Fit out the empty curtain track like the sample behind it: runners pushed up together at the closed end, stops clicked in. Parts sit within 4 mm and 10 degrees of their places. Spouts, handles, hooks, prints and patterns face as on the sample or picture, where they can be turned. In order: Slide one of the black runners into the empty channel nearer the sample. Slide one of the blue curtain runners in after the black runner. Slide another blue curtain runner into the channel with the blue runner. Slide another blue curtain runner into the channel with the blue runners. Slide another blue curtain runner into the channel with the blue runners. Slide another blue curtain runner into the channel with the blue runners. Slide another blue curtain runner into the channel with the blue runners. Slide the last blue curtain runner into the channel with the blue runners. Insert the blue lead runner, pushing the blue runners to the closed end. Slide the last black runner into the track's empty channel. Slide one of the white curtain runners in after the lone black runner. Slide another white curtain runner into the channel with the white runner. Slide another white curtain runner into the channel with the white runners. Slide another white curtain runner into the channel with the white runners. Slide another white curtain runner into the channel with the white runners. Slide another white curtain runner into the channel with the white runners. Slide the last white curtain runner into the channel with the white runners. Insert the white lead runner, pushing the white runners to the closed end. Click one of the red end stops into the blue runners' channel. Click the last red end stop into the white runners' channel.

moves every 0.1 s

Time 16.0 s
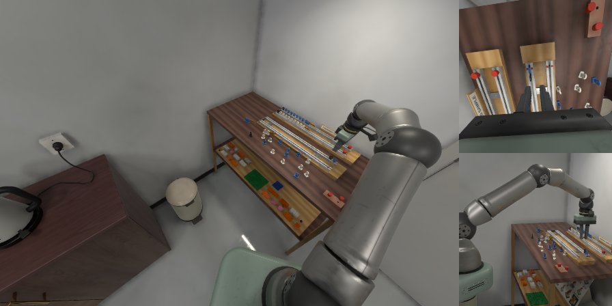C550 R630654385500600500420500440012e595568306

R449507520499502500500
R449511521500502500500
R450513520500502500500
R457521517500502500500
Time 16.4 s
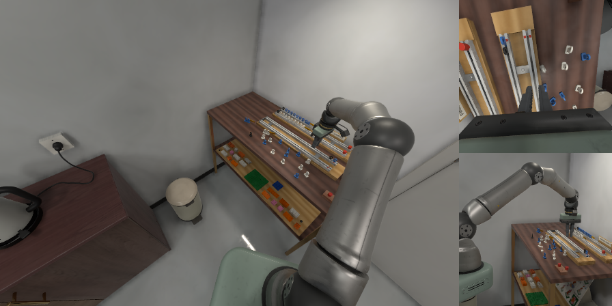C550 R608658394500600500418500443012e584567312

R467530513500502500500
R482532507500502500500
R494527502
R500515500
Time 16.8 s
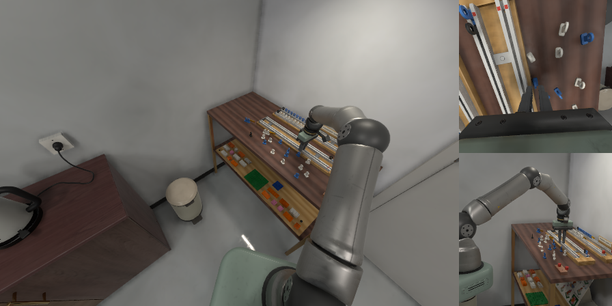C550 R598671397501600500416500445012e581572318

R500505500
hold
hold
R499503502
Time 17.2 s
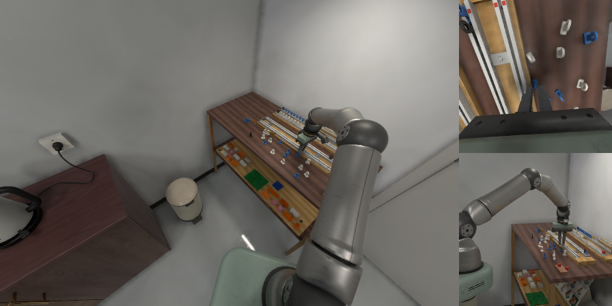C550 R598672397500600500417500445012e581573318

R498507503500498500500
R498511502
R500513500
R501511500
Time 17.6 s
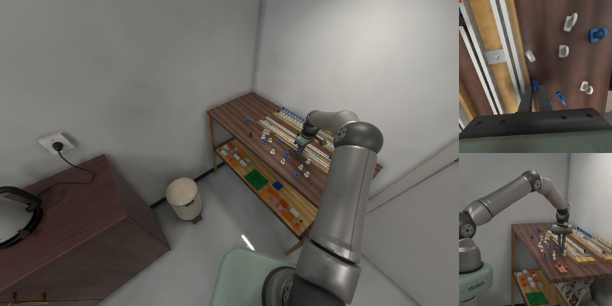C550 R598677398500600499418500443012e581576319

R500506500
hold
hold
R501500500501500500488
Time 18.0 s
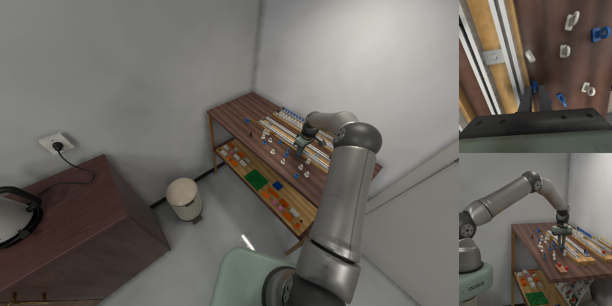C550 R598678398500600500418500443011e581577320

hold
R500500500
hold
hold
hold
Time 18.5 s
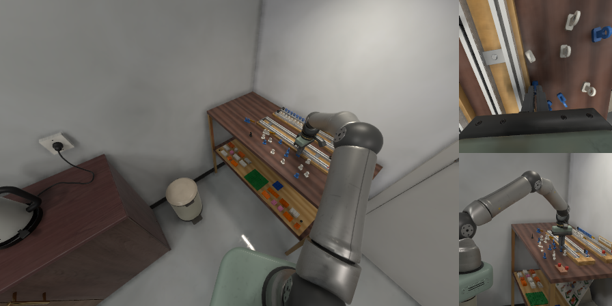C550 R598678398500600500418501443004e581576320

R500490500
R501478499
R507466496500499500500
R516462492499498501500
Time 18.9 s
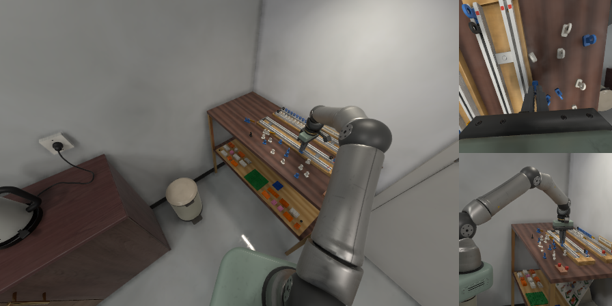C550 R600667397500600500418501443004e581571317

R529470485
R540483479500498500500
R545489476
R546490476500498500500e523496481
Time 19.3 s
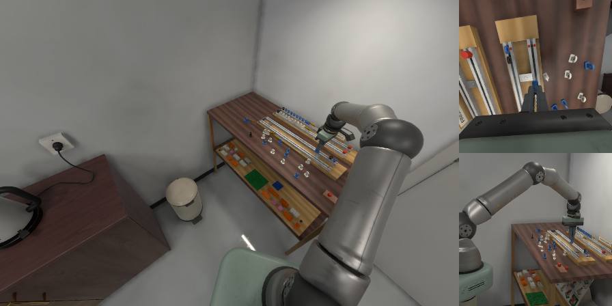C550 R618659388500600500420500441004e588566310

R546490476e523498482
R546490476500499500500
R545490476500498500500
R543493478
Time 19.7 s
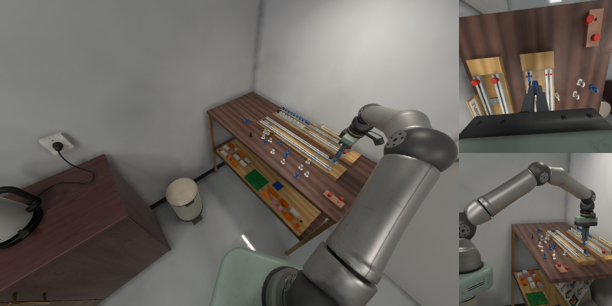C550 R638654377500600500421500438004e598566302

R533506483500499499500
R520520490
R508528496
R503530499500500500500
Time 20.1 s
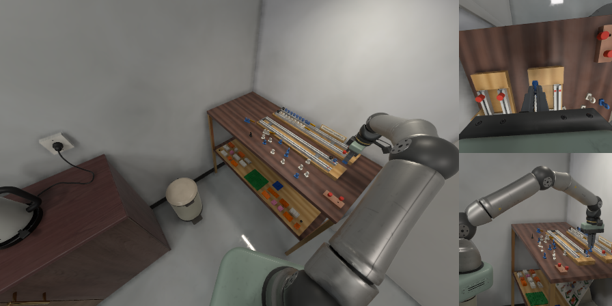C550 R645663374500600500422500438004e603570301

R500528500
R500522500
R500512499
hold
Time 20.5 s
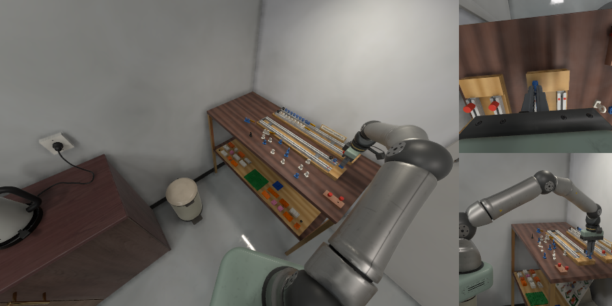C550 R646671373500600500422500438004e604574302

R500500500
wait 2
R498502502
R496504505
R493503509
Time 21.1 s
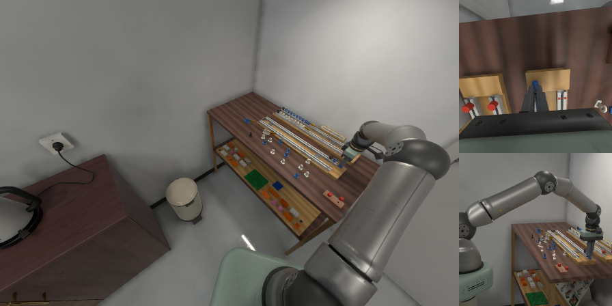C550 R645672374500600500422500438004e604575303

R491501512
R488500515
R488500515
R492500510
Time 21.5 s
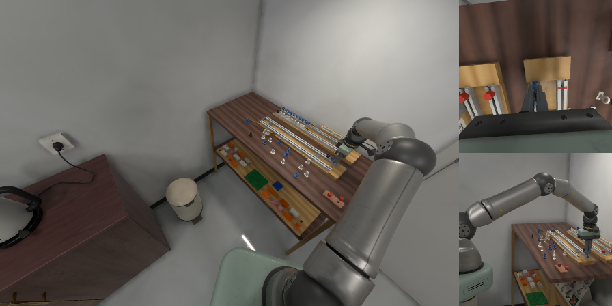C550 R640672380500600500422500438004e602577307

R497500504500500500518
hold
hold
hold
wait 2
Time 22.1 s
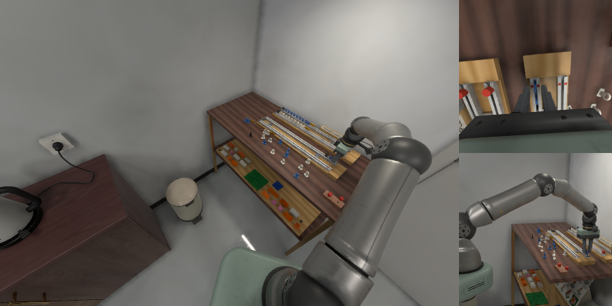C550 R639672381500600500422500438022e601577307

R500490500
R498479499500499500500
R488473496500498500500
R475474492500497500500
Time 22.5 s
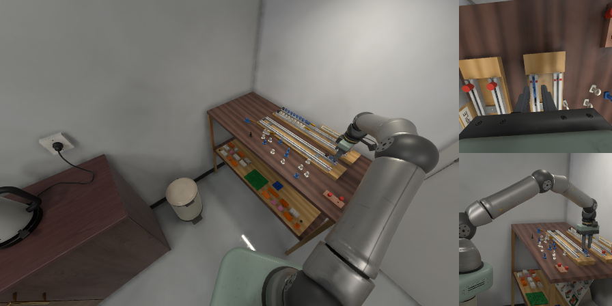C550 R637665380500600500423500437022e599572305

R462487487500497500500
R455502484500497500500
R452510483
R451510483499498501500
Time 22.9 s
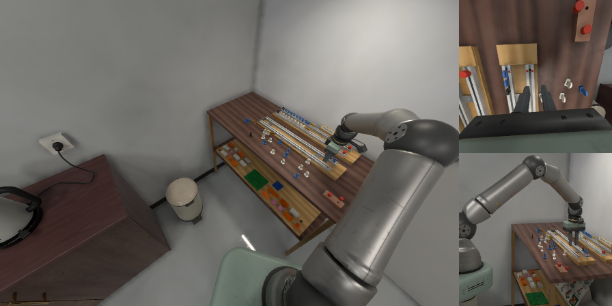C550 R618663374501600501425501434022e592558300

R451510482499497501500
R451510483500497500500
R451509483500498500500
R453510484500498500500
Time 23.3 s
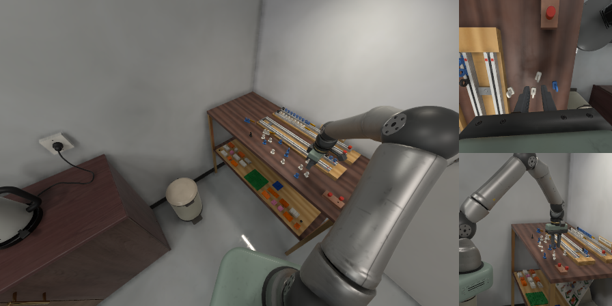C550 R597668366500600500428500431022e583550298

R465511488500498500500
R478511492
R491507496499499501500
hold
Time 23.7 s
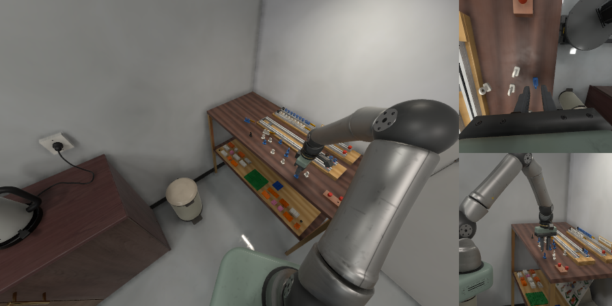C550 R586672362500600500429500429022e578548299

R500500500
hold
R500502500
R500513500
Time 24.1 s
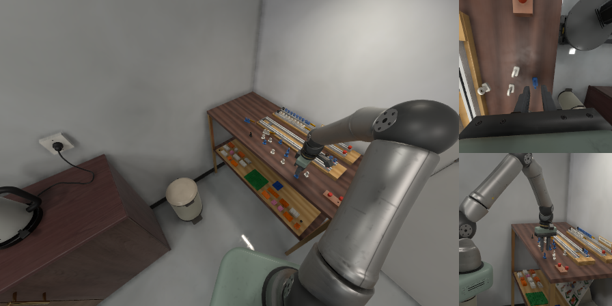C550 R586672362500600500430500429022e579549299

R500523500
R500519501
R501508500
hold
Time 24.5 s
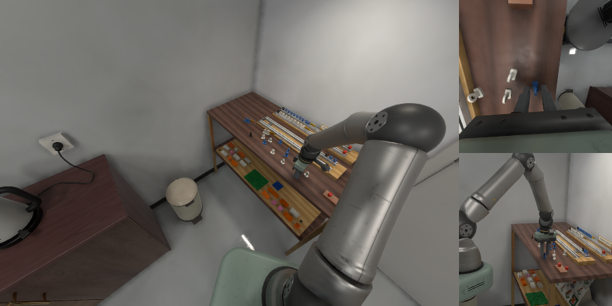C550 R586679362500600500430500429022e580552303

hold
R500500500500500500478
hold
hold
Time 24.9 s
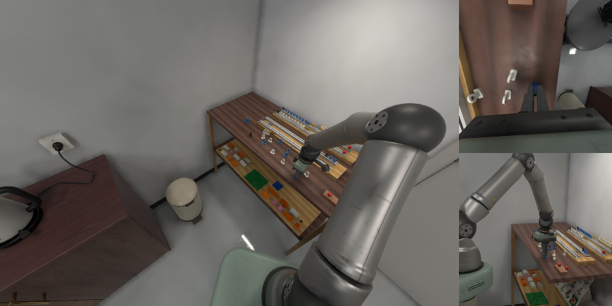C550 R586679362500600500430500429004e580552303

hold
hold
hold
R500491500
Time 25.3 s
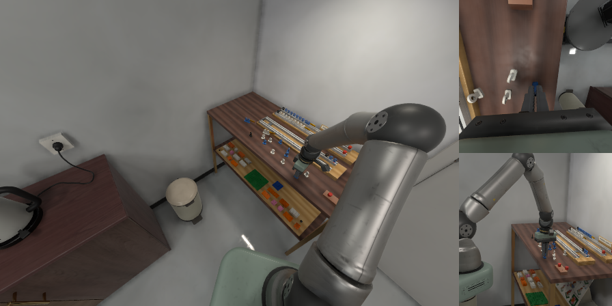C550 R586679362500600499430500429004e580552303

R501481500
R509472502501502500500
R520469504500503500500
R533479506500502500500
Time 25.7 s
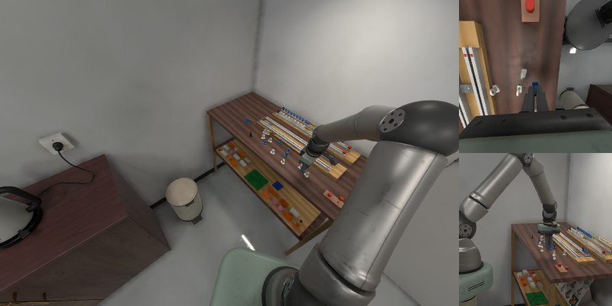C550 R592667363500600500428500431004e580548297

R544494508500502500500
R549501509500503500500
R549501509
R549501509500502500500
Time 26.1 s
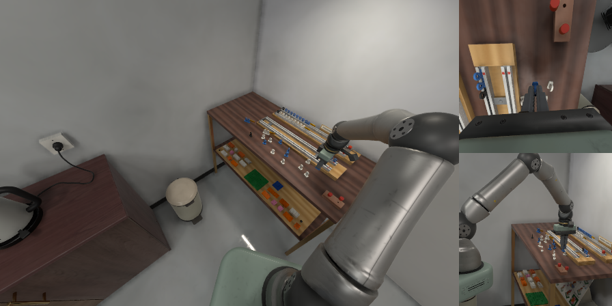C550 R613667367500600500426500433004e589554298

R549502509500503500500
R549501509
R548501509501502499500
R547503509500503499500
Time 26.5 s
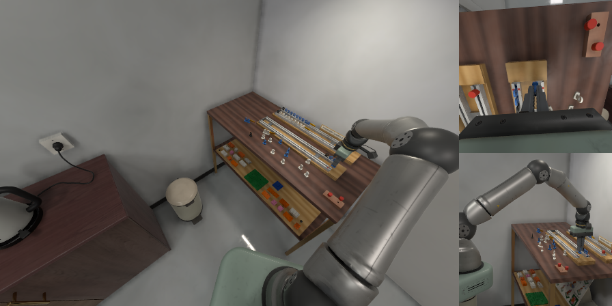C550 R635667371500600500423500436004e598564300

R543506508
R529512506500501500500
R513515503
R504510501
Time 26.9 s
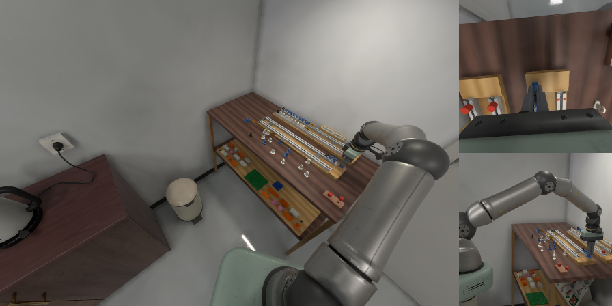C550 R645672373499600499422499437004e604575303

hold
hold
hold
R498502503
R496503505
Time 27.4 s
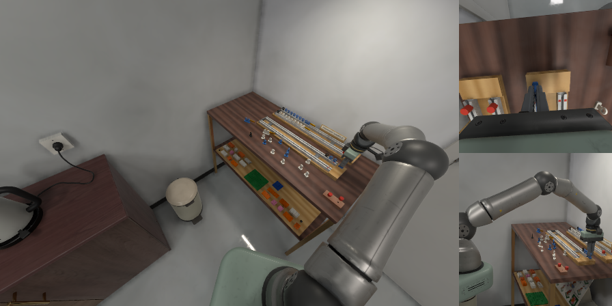C550 R645673374500600500422500437004e604576303

R493503509
R491501511
R488500514
R488500515501500500500
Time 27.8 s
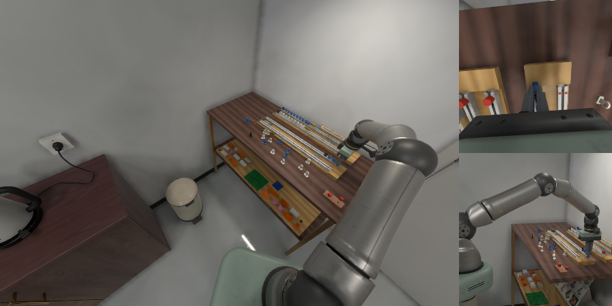C550 R641673378500600499422500437004e602577306

R492500511
R497500504500500500518
hold
hold
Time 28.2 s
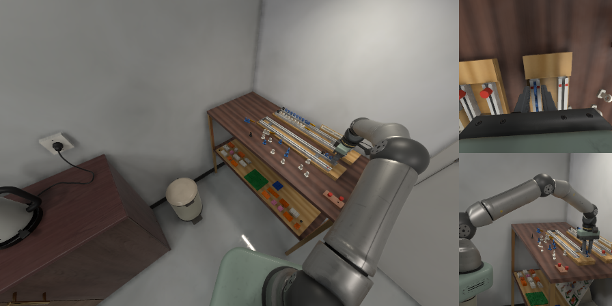C550 R639673381500600500422500437022e601578308

hold
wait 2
R500488500500503500500
R498477501500506500500
R488475505500511500500
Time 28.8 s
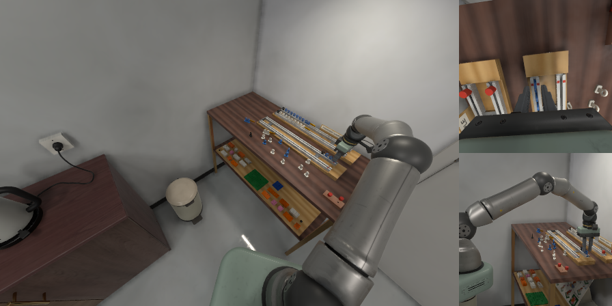C550 R639668381500600500419500441022e600575307

R476481511500516500500e485486503
R462492517500519500500e481490508
R453502521500520500500
R450507522500519500500
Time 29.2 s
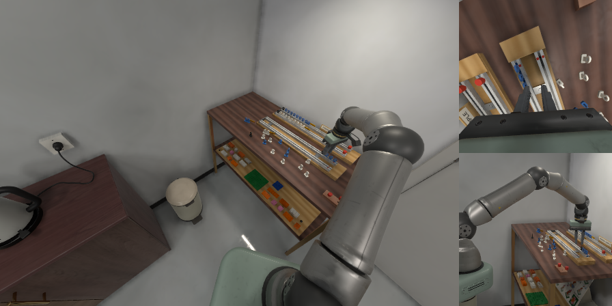C550 R624664388500600500406500465022e591571311

R450507523500519500500
R450507522500519500500
R449508523500519500500
R450508522500519500500
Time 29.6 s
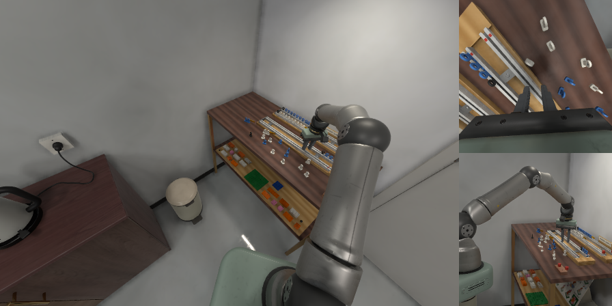C550 R601667398500600500400500494022e579571318

R453508521500518500500
R465509516500515500500
R480509509500511500500
R492506504
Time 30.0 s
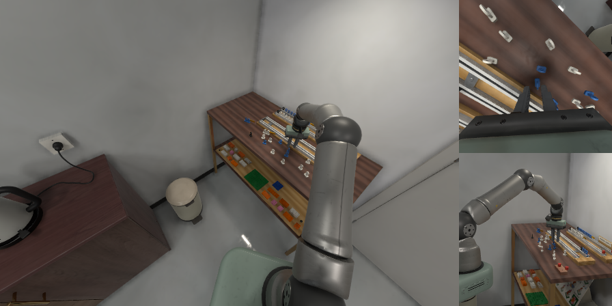C550 R585671404501600500401501517022e569575324

R497502501500502501500
R500500500
hold
R500503500
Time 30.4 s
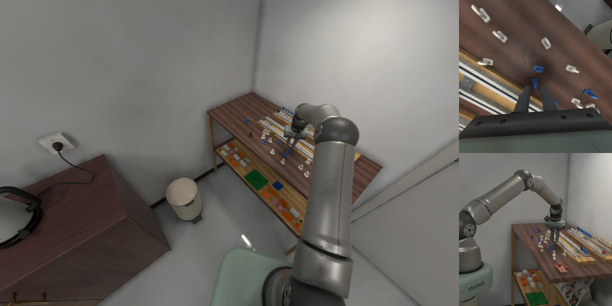C550 R585672405500600500402500518022e569576324

R501513501500502500500
R501523502500504500500
R501519502500504500500
R501508501
